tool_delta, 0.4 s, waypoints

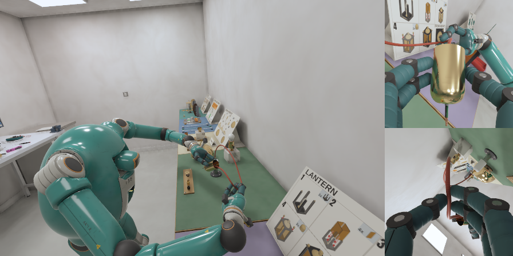R 124 440 571, 25 10 96, -70 70 11, 2, tips 0 -10 147, 12 9 148, -12 9 148. L 45 411 706, 43 18 -88, -73 -50 -46, 37, tips 0 28 145, 12 -27 147, -12 -27 147. Base. Camera 643, -3 30 95, 100 10 0

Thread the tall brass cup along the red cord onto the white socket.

R500500500500500500498t500507497i500494497m500493497 L503500502500500500485t500493498i500506499m500506499
